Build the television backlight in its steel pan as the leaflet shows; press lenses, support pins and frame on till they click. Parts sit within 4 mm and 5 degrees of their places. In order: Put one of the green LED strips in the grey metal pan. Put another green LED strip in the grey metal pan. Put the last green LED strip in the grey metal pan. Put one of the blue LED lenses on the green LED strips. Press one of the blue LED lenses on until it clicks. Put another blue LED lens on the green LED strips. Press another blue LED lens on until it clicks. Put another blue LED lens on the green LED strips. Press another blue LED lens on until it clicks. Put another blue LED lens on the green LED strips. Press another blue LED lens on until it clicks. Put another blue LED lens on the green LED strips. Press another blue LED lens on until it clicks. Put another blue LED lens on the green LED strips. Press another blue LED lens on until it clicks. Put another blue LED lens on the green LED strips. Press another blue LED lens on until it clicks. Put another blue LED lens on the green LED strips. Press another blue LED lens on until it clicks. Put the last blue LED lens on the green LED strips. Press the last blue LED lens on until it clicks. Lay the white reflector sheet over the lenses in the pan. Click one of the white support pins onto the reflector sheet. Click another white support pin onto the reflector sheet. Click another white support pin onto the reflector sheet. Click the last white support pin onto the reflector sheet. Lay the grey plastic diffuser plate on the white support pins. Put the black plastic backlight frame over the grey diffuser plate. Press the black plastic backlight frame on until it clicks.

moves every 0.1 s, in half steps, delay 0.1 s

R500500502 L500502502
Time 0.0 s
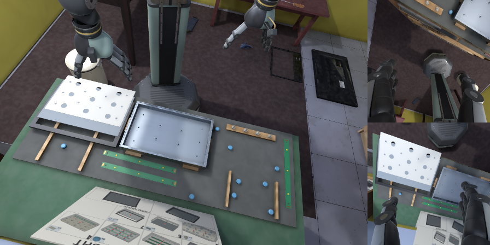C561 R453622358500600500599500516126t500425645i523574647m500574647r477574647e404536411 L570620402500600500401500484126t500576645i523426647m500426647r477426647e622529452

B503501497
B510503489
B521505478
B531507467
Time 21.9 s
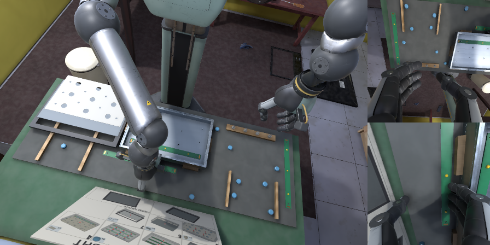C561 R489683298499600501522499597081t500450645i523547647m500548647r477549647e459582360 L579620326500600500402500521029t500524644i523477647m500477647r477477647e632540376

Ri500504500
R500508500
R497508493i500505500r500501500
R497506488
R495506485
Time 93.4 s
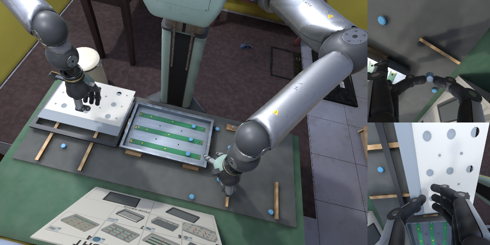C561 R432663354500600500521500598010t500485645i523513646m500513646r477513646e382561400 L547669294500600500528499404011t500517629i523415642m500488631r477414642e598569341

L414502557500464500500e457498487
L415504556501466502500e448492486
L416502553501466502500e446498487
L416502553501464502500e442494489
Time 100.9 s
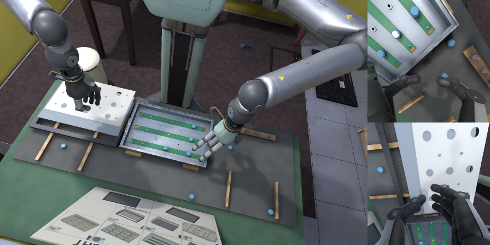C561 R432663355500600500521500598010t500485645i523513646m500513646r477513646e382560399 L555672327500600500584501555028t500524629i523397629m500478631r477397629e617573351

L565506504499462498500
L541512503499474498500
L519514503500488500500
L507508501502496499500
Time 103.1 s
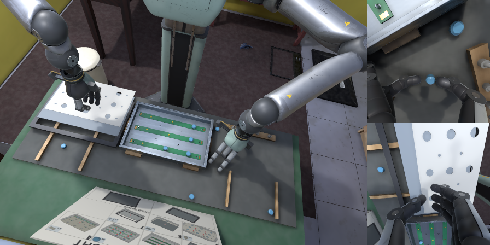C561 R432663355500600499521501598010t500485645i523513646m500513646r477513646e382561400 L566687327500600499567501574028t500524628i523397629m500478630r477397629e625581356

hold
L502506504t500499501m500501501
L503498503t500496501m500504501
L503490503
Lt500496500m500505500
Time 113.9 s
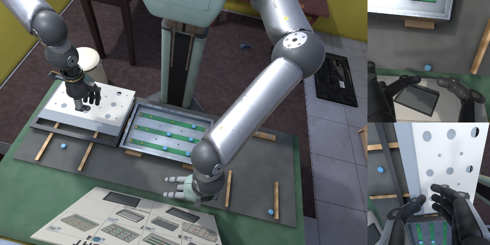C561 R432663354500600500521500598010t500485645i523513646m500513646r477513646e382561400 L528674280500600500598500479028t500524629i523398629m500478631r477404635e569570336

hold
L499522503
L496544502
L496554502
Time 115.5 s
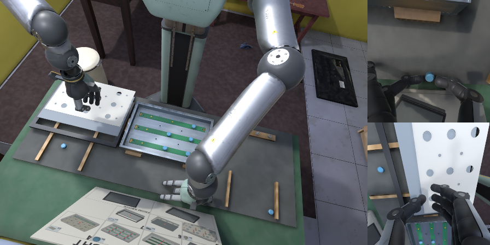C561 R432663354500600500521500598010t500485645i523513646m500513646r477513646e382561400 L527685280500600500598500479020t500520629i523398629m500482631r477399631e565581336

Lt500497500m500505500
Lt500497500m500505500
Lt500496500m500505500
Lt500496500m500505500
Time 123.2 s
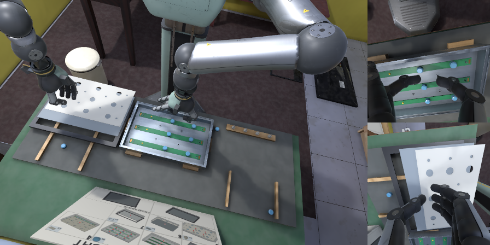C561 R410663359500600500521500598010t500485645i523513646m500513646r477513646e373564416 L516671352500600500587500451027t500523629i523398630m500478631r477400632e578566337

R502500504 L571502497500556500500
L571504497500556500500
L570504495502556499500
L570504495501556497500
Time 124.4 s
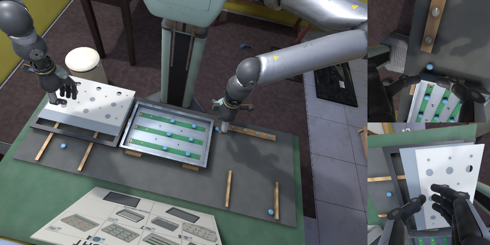C561 R410663359500600500521500598010t500485645i523513646m500513646r477513646e373563417 L555673348500600500497500400027t500523629i523398630m500478631r477400632e619567353

L501502502500500500500
hold
hold
hold
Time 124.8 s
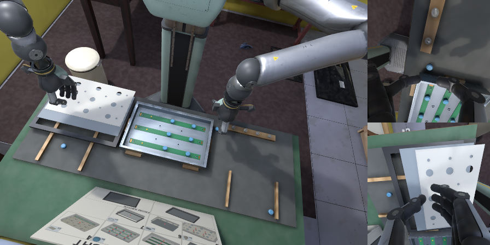C561 R410663359500600500521500598010t500485645i523513646m500513646r477513646e373563417 L555674348500600500496500400027t500523629i523398630m500478631r477400632e619567353

hold
hold
R502500499
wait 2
R502502504
hold
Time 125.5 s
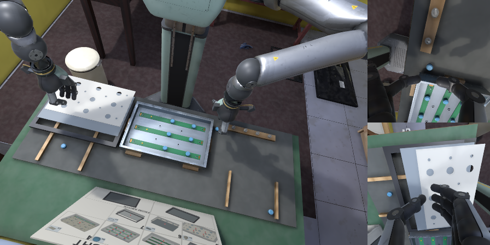C561 R410663359500600500521500598010t500485645i523513646m500513646r477513646e373563416 L555674348500600500496500400027t500523629i523398630m500478631r477400632e619567353

L501514502
L503534501e498534496
L503548501e500546496
L504552500e495536494
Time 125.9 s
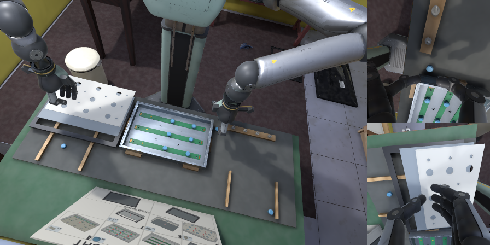C561 R410663359500600500521500598010t500485645i523513646m500513646r477513646e373564416 L555677348500600500496500400027t500523629i523398630m500478631r477400632e619570352

L503546501
L502534504
L501520502
L501510502
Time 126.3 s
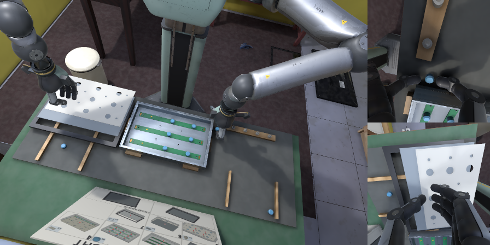C561 R410663359500600500521500598010t500485645i523513646m500513646r477513646e373563416 L556687348500600500496500400027t500523629i523398630m500478630r477400632e618577351

hold
Lt500501501m500500501
hold
L498502501t500498501m500503501r500497497
L498494501t500496501m500504501
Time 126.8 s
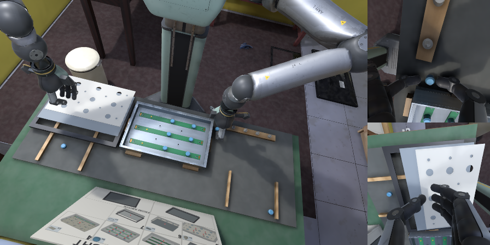C561 R410663359500600500521500598010t500485645i523513646m500513646r477513646e373563416 L556687348500600500497500400027t500523628i523398630m500478630r477400632e618577351

L498490501
L498494501t500496500m500505500r500497497
Lt500497500m500505500
Lt500497500m500505500
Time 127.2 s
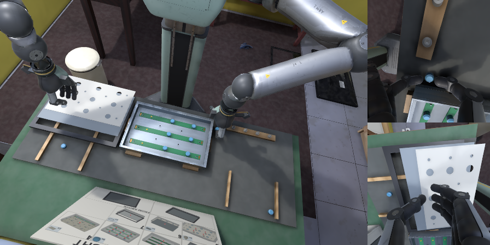C561 R410663359500600500521500598010t500485645i523513646m500513646r477513646e373563416 L555685348500600500497500400019t500519629i523398630m500483631r477401632e618576351

Lt500497500m500505500
Lt500496500m500505500
Lt500496499m500505500
Lt500499498m500503498r500497497
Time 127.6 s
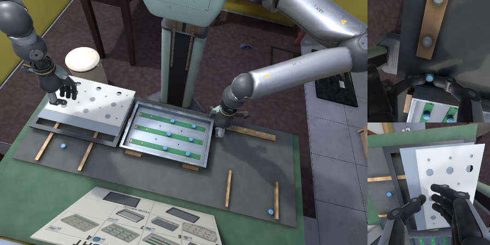C561 R410663359500600500521500598010t500485645i523513646m500513646r477513646e373563416 L555685348500600500497500400012t500517630i523398630m500487631r477401633e618576351

Lt500498497i500503503m500505496r500500499
Li500506505r500503502
Lt500496498i500507506m500506497r500504503
Li500506505r500502502
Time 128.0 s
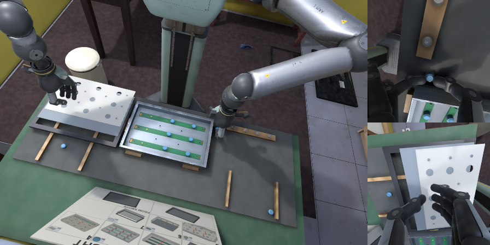C561 R410663359500600500521500598010t500485645i523513646m500513646r477513646e373563416 L555685348500600500497500400012t500517629i523400632m500488630r477405635e618576351

Li500506505
L501490502r500499499
L501470502
L496446500r500502501
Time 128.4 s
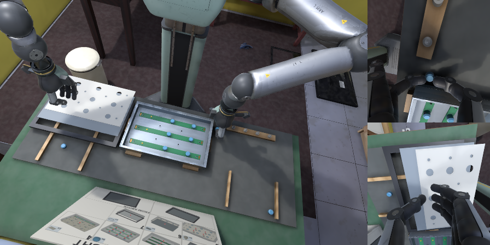C561 R410663359500600500521500598010t500485645i523513646m500513646r477513646e373563416 L555684348500600500497500400011t500517629i523407638m500488631r477408638e619576351

L486426498r500504502
L473432494500510500500
L461462491500530500500r500505503e460466479
L448488486500544500500r500505503
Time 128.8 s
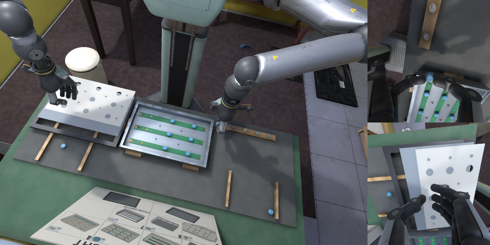C561 R410663359500600500521500598010t500485645i523513646m500513646r477513646e373563416 L552670347500600500494500400011t500517629i523408638m500488631r477412640e618569352

L433498482500550500500
L426502483502550499500
L426502481500550500500
L426502481498550501500
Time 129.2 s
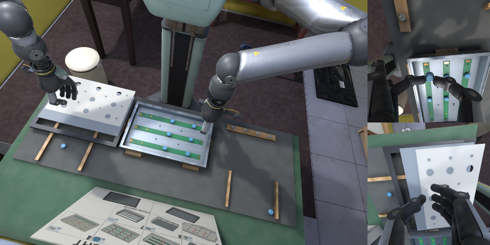C561 R410663359500600500521500598010t500485645i523513646m500513646r477513646e373563416 L538669344500600500459500409011t500517629i523408638m500488631r477416642e604565344

L424502482498552501500
L426502483500550500500e421488481
L426502481500550500500
L426502481500550500500
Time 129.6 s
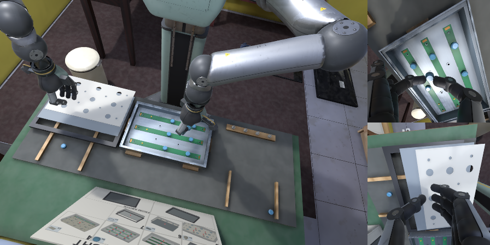C561 R410663359500600500521500598010t500485645i523513646m500513646r477513646e373563416 L521669339500600500427500431011t500517629i523408638m500488631r477416643e587564338

L426502481501550502500
L427502480499550503500
L427502480498552501500
L426502481498552501500
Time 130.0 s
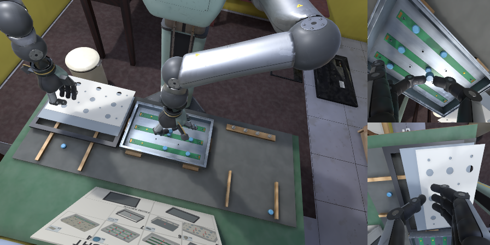C561 R410663359500600500521500598010t500485645i523513646m500513646r477513646e373563416 L505669335500600500407500464011t500517629i523408638m500488631r477416643e570563337

L426500481500550500500
L435502483500548500500
L445502485498548501500
L460512489499536503500
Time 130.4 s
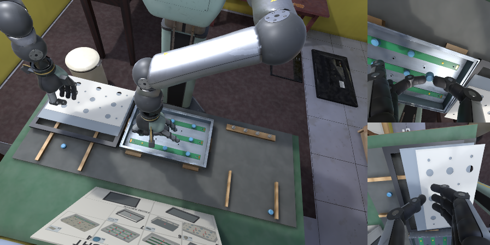C561 R410663359500600500521500598010t500485645i523513646m500513646r477513646e373563416 L488669331501600500400501502011t500517629i523408638m500488631r477416643e553563338

L473526493499516503500e459512507
L486528498
L494514501
hold
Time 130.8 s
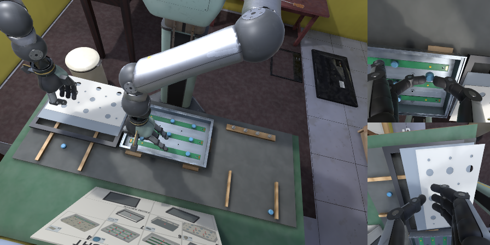C561 R410663359500600500521500598010t500485645i523513646m500513646r477513646e373563416 L481673329500600500402500519011t500517629i523408638m500488631r477416643e545564340

L503502503500500500500
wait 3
L503500501
L504500500
hold
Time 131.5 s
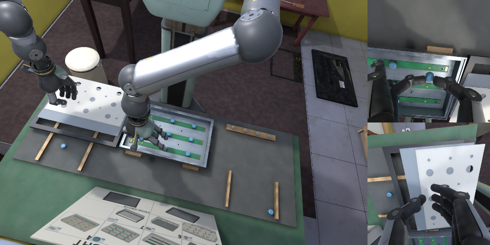C561 R410663359500600500521500598010t500485645i523513646m500513646r477513646e373563416 L481674329500600500402500518011t500517629i523408638m500488631r477416643e545565340

hold
hold
L502518499
L502534499
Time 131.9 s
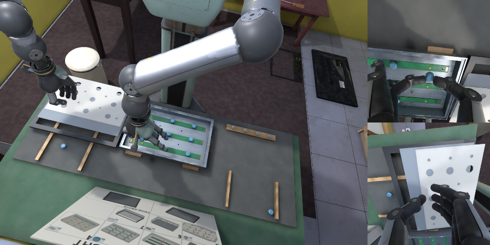C561 R410663359500600500521500598010t500485645i523513646m500513646r477513646e373563416 L481674329500600500402500518011t500517629i523408638m500488631r477416643e545565340

L502534499
L500526500
L503520501
L503516501
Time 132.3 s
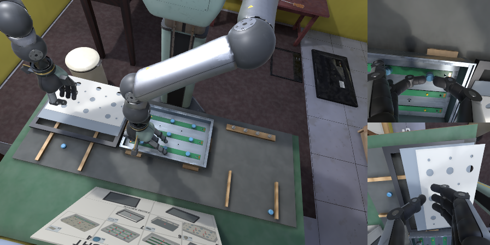C561 R410663359500600500521500598010t500485645i523513646m500513646r477513646e373563416 L481681328500600500402500518011t500517629i523408638m500488631r477416643e543570340

L503510501
hold
hold
Lt500498499m500504498
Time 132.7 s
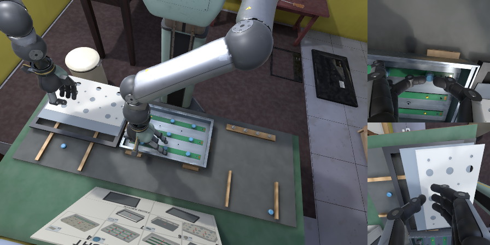C561 R410663359500600500521500598010t500485645i523513646m500513646r477513646e373563416 L481682328500600500402500518011t500517629i523408638m500488631r477416642e543570340

Lt500501500m500501500r500499500
Lm500499500r500499500
Lt500501500r500501500
Lt500502500m500498500r500499499
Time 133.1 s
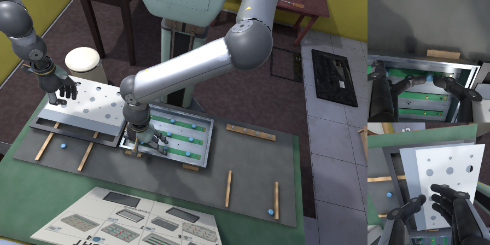C561 R410663359500600500521500598010t500485645i523513646m500513646r477513646e373563416 L481682328500600500402500518012t500518629i523408638m500487631r477414642e543570340

Lt500502500m500498500r500500499
Lt500505500i500499499m500494500r500501500
Lt500506500i500494496m500492500r500493496
Lt500504500i500492494r500489493
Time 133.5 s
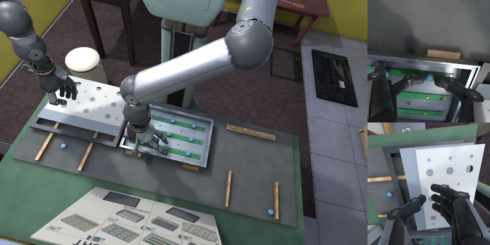C561 R410663359500600500521500598010t500485645i523513646m500513646r477513646e373563416 L481682328500600500402500518021t500521629i523407637m500482631r477413640e543571340

Li500492493r500486490
Li500494495r500490492
Li500496496
L504496500r500497497
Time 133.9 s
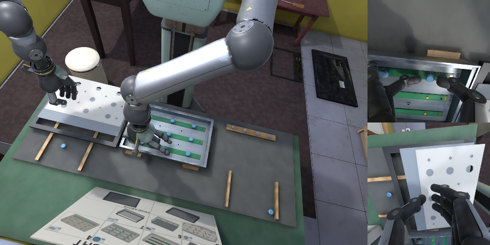C561 R410663359500600500521500598010t500485645i523513646m500513646r477513646e373563416 L481682328500600500402500518027t500524629i523399631m500478631r477400631e543571339

L509486500
L515486500i500499499r500499499
L523496498
L523508496
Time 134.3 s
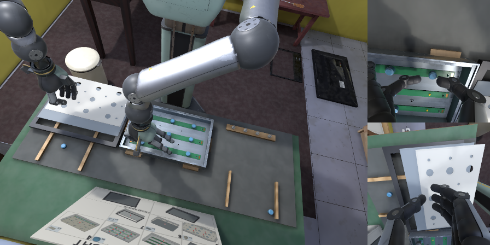C561 R410663359500600500521500598010t500485645i523513646m500513646r477513646e373563416 L484680328500600500402500518027t500524629i523398629m500478631r477398629e546569339

L513514499
L503518501
L503522501
L505522502
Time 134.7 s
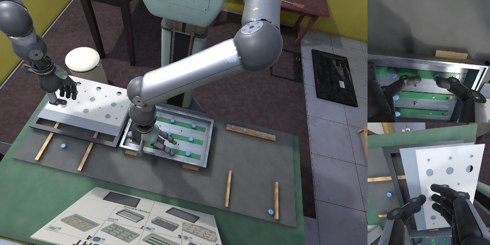C561 R410663359500600499521501598010t500485645i523513646m500513646r477513646e373563416 L484682327499600500402499518026t500522627i523398629m500478631r477398629e547570338

hold
Lt500503505
hold
Lt500504506
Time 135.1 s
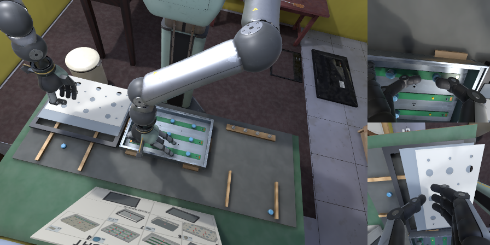C561 R410663359500600499521500598010t500485645i523513646m500513646r477513646e373563416 L484682327498600500402498519025t500522625i523398629m500478631r477398629e547570338

L507510501t500504507
L507500501t500505507
L509482500
L510462498t500505505
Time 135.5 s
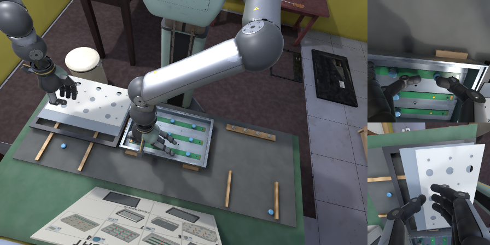C561 R410663359500600500521500598010t500485645i523513646m500513646r477513646e373563416 L485681327499600500402499518027t500524630i523398629m500478631r477398629e548570338

L519452494499496498500t500501501
L537458485499488498500t500498498
L557472475500478500500t500497497
L578488463500470500500t500498497
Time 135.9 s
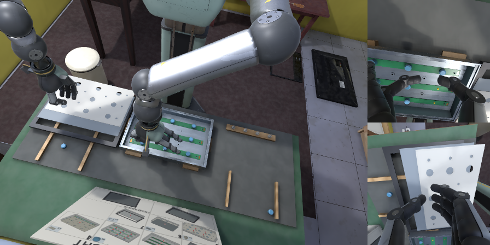C561 R410663359500600499521500598010t500485645i523513646m500513646r477513646e373563416 L491672324500600500401500512029t500525631i523398629m500478631r477398629e553564338

L592500456500466500500
L596504455500466500500
L598502454500466500500
L598502454500466500500e568498505
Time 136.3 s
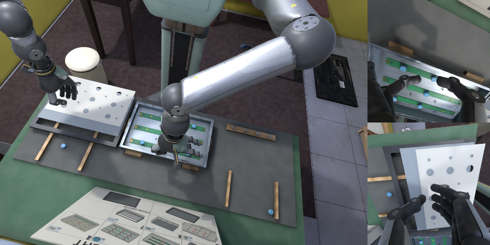C561 R410663359500600500521500598010t500485645i523513646m500513646r477513646e373563416 L512671313500600500401500484028t500524629i523398629m500478631r477398629e573563337

L599502453500464500500e565496508
L598502454500464500500
L598502454500466500500
L596502455500466500500
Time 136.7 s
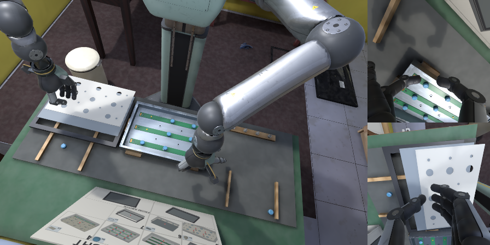C561 R410663359500600500521500598010t500485645i523513646m500513646r477513646e373563416 L531671303500600500408500461028t500524629i523398629m500478631r477398629e585563338

L596502455499466498500e549516511
L596502455499466498500e547522512
L598502454500466500500
L596502455500466500500
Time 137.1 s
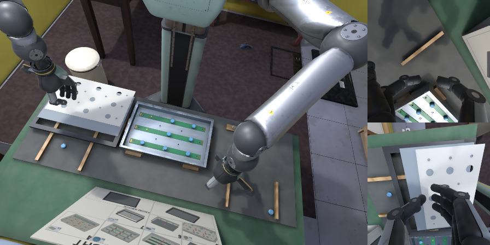C561 R410663359500600500521500598010t500485645i523513646m500513646r477513646e373563416 L552672292500600500421500438028t500524629i523398629m500478631r477398629e597566341

L598502454499464498500
L596502455499466498500
L596502455500466500500
L598502454500464500500
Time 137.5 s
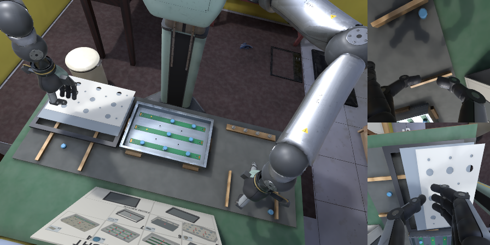C561 R410663359500600500521500598010t500485645i523513646m500513646r477513646e373563416 L573672281500600500440500420028t500524629i523398629m500478631r477398629e602569343

L596500455497466499500
L594500455497466499500
L578504463499472498500
L547510479499482498500
